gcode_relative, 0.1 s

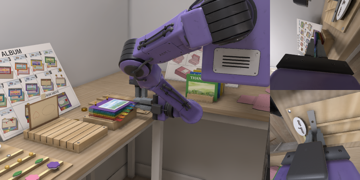R 447 -252 -3, 0 0 -100, 100 -10 0, 17. L 408 -109 35, 99 -10 0, 0 0 -100, 12. Base. Camera -8 974 400, 35 -90 -26, -93 -37 1

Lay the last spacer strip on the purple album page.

T1 G91 G1 X0.0 Y0.0 Z0.0 A0.0 B0.0 C0.0 S0.0
T2 G91 G1 X-3.5 Y0.1 Z-0.1
